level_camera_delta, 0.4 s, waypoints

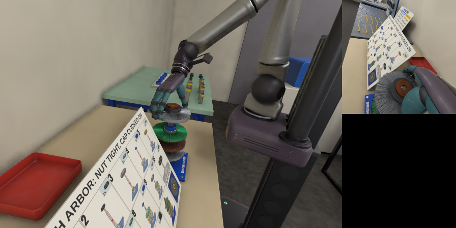R 41 262 584, 19 96 -20, -70 -1 -71, 96, tips 15 -13 121, 21 118 117, 4 118 118, -13 114 117, -29 110 98. Base. Camera 478, 5 41 91, 99 -11 0

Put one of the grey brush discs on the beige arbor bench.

R488428503500500500500t501529504i499486505m501490502r500497501l500500500 B500500500
